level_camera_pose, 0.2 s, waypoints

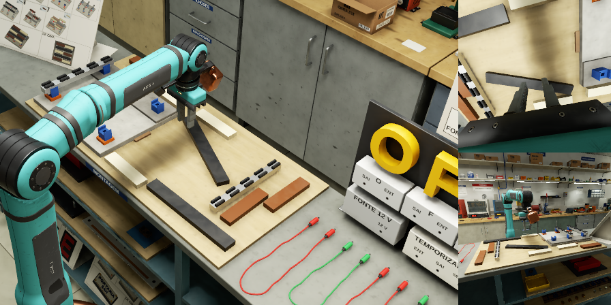R -64 1115 1399, -1 100 1, -70 -1 71, 29. Camera 2119, 3 66 75, 100 -5 0
R484779600499600501430499571029

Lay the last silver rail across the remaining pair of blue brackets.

R498779589500600500430500571029
